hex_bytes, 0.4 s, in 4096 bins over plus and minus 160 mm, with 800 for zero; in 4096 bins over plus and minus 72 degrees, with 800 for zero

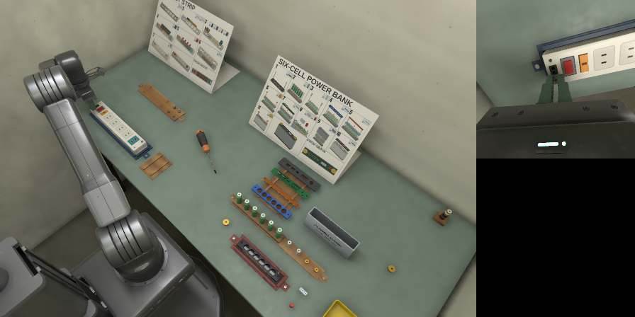R -583 1067 945, 0 100 0, 60 0 -80, 8. Base. Camera 1944, 1 84 54, 100 -1 0

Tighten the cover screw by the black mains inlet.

7F77F8802802802CFFFEE800800800
